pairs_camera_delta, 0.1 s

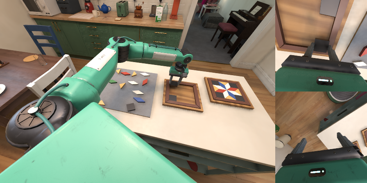R 610 203 179, 0 65 76, -79 -46 40, 110. L 267 -66 744, 0 65 76, -97 -17 14, 48. Base. Head 38 49. Camera 579, 0 -65 -76

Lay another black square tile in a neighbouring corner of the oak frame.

R: position x=-1 y=+0 z=+0 rotation rx=+0.0 ry=+0.1 rz=+0.0 | L: position x=+2 y=+3 z=+3 rotation rx=-0.1 ry=+0.0 rz=-0.6 grip=-10 | base forward=+0 left=+0 turn_left=+0.0 | head pan=-0.1 tilt=+0.0
